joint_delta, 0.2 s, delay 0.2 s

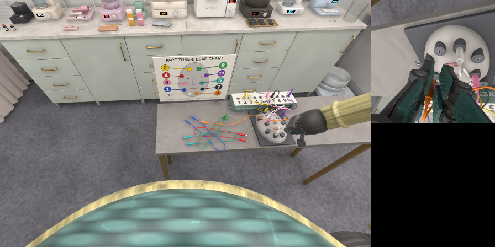R joints 140 49 -5 129 30 41 -52, 594 -493 141, 48 -25 -84, 46 89 0, 11. Torso joints 789. Base. Camera 125 -1 808, 60 0 -80, 0 -100 0

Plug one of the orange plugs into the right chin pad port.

R501499499498499495497495
